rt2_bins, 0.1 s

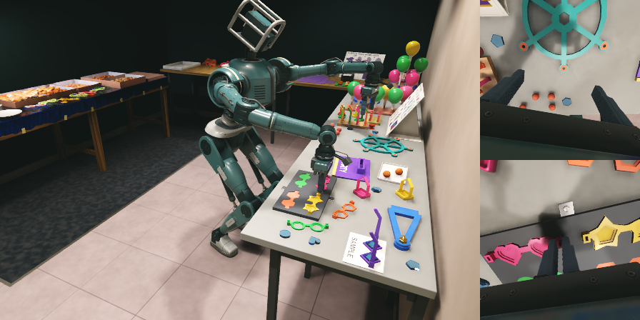R 585 -273 738, 0 0 -100, 25 -97 0, 9. L 500 360 883, 0 0 -100, 0 -100 0, 110. Base. Camera 1036 -1296 1349, -58 70 -42, 77 64 1

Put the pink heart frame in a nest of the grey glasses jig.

0 128 128 128 128 128 128 209 128 128 128 128 128 128 0 128 128 128
